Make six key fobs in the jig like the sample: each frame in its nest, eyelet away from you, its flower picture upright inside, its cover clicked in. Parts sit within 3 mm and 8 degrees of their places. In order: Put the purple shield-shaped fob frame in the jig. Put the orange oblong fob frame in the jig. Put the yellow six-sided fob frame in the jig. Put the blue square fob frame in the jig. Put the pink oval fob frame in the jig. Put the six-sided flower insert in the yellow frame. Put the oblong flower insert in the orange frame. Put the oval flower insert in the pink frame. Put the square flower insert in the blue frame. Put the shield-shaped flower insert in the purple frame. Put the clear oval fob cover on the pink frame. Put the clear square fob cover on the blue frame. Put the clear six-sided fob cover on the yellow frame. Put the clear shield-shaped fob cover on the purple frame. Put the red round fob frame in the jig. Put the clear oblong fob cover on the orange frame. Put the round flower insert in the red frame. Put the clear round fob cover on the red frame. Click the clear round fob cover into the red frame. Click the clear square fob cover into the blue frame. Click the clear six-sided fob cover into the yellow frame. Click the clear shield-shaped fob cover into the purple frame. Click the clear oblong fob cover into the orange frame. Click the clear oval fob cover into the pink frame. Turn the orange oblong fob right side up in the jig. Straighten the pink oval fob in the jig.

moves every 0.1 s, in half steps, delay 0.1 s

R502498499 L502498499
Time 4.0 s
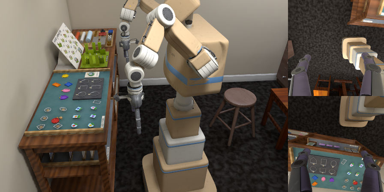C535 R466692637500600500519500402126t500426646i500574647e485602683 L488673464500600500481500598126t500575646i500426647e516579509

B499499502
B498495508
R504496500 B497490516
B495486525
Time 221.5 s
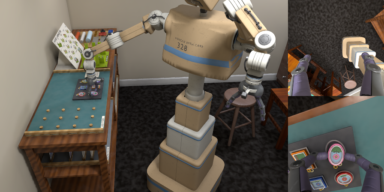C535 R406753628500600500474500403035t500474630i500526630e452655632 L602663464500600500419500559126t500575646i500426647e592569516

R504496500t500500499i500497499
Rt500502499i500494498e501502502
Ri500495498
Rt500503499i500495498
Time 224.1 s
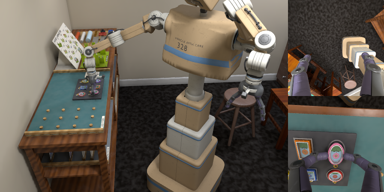C535 R405749628499600499506499400033t500475630i500524630e452654639 L602663464500600500419500559126t500575646i500426647e592569516

R517508489494494489500e501502493
R518504500493496488500e508514519
R514504506494500489500e509516518
R509506504e508514507
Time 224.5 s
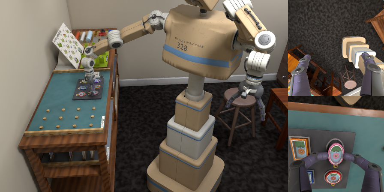C535 R406751627506600495508494401033t500475630i500524630e452654636 L602663464500600500419500559126t500575646i500426647e592569516

R504504500e506512499
R504502498e504510500
hold
R503496501
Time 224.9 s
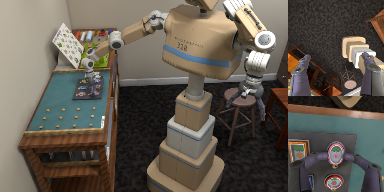C535 R407753628509599493507493401033t500475630i500524630e453656637 L602663464500600500419500559126t500575646i500426647e592569516

hold
hold
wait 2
R504494498
hold
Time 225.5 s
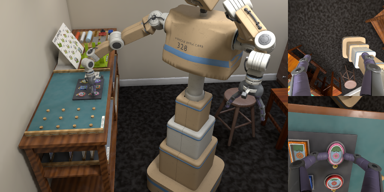C535 R407753628509599493507493401033t500475630i500524630e453657637 L602663464500600500419500559126t500575646i500426647e592569516

hold
hold
hold
Re494488492
Ri500495498
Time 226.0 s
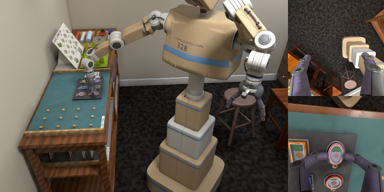C535 R407753627509599493507493401033t500475630i500524630e453656637 L602663464500600500419500559126t500575646i500426647e592569516

Rt500501499i500498499e494488492
Rt500499500i500501500
Rt500497500i500503500
Rt500497500
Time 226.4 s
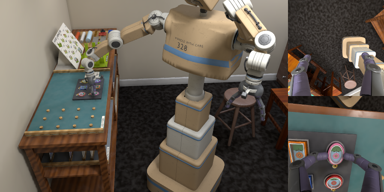C535 R407753627509599493507493401034t500474629i500524630e452654636 L602663464500600500419500559126t500575646i500426647e592569516

Ri500503500
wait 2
R504494500
R503482501t500500501e503504505
R504464503e504506516
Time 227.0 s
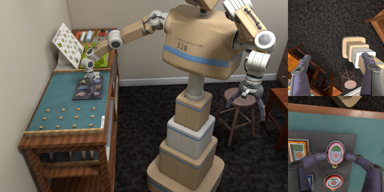C535 R407753627509599493507493401039t500472629i500528631e452654636 L602663464500600500419500559126t500575646i500426647e592569516

R513444511502500504500e508510536
R526428523
R520432525502502508500e511494567
R526456523500502504500e502470563
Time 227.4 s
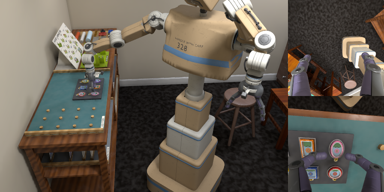C535 R408743629506600495508494400040t500472630i500528631e454656644 L602663464500600500419500559126t500575646i500426647e592569516

R544478519500500496500e501468554
R541484521e507480544
R529480521500500500500e508484541
R523478522501502502500e509482538
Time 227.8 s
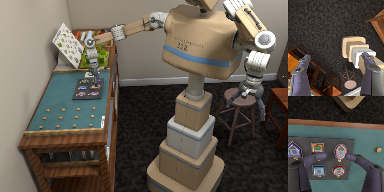C535 R414737634505600496507496400040t500472630i500528631e456652657 L602663464500600500419500559126t500575646i500426647e592569516

R524478519501502502500e507478535
R528478523502500504500e509466543
R535478531502500504500e511450551
R540478533502500504500e515450549
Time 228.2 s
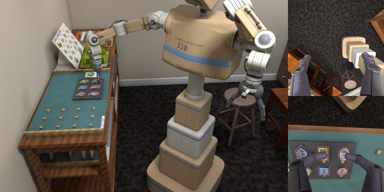C535 R418733639502600498506497400040t500472630i500528631e458646667 L602663464500600500419500559126t500575646i500426647e592569516

R538480529e516462539
R536484529503500501500e519482531
R522488520503502501500e515496519
Re503496505
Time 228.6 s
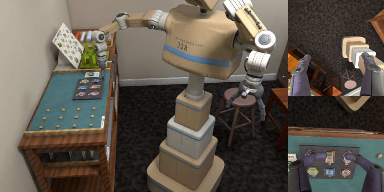C535 R425730645500600499506499400040t500472630i500528631e462638676 L602663464500600500419500559126t500575646i500426647e592569515

hold
hold
hold
hold
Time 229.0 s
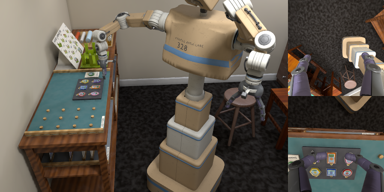C535 R426729646500600500505500400040t500472630i500528631e463638677 L602663464500600500419500559126t500575646i500426647e592569516

hold
R504496503
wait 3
Rt500496504i500504504
Rt500485512i500516513
Rt500468516i500533516
Rt500461512i500536513
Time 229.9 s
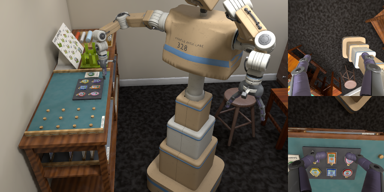C535 R426729646500600500505500400049t500467635i500532635e463638677 L602663464500600500419500559126t500575646i500426647e592569516

Ri500530505
Rt500483499i500517500
hold
hold
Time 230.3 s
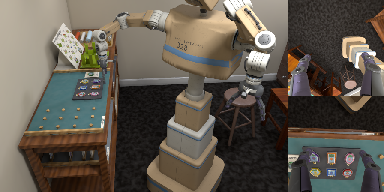C535 R426729646500600500505500400126t500428647i500571647e463638677 L602663464500600500419500559126t500575646i500426647e592569516

hold
hold
hold
hold
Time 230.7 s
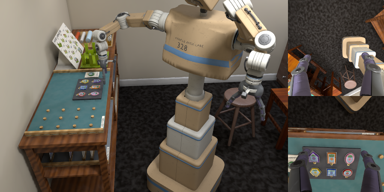C535 R426729646500600500505500400126t500425646i500574647e463638677 L602663464500600500419500559126t500575646i500426647e592569516

hold
hold
hold
hold
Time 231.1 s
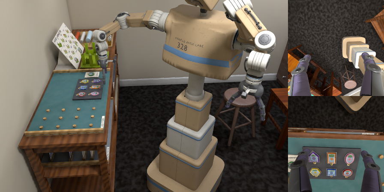C535 R426729646500600500505500400126t500425646i500574647e463638677 L602663464500600500419500559126t500575646i500426647e592569516

hold
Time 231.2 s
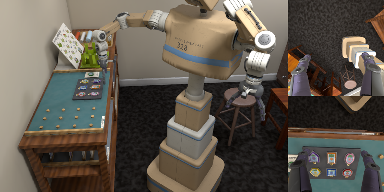C535 R426729646500600500505500400126t500425646i500574647e463638677 L602663464500600500419500559126t500575646i500426647e592569516

hold
hold
hold
hold
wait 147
done
